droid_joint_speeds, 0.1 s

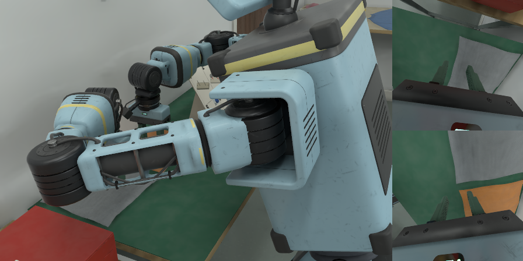R joints 102 18 -89 96 82 -90 -13, 460 -34 132, 0 -2 -100, 100 2 0, 44. L joints 100 37 -87 106 -99 89 -20, 464 153 130, 0 0 -100, 100 1 0, 43. Torso joints 455. Base. Camera -164 852 721, 42 -78 -46, -89 -46 -4

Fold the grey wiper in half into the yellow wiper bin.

[-0.11, -0.20, -0.05, -0.58, -0.11, 0.14, -0.37, 0.60, -0.11, -0.12, -0.05, -0.52, -0.10, -0.16, -0.38, 0.61, 0.000, 0.000, 0.000, 0.00]
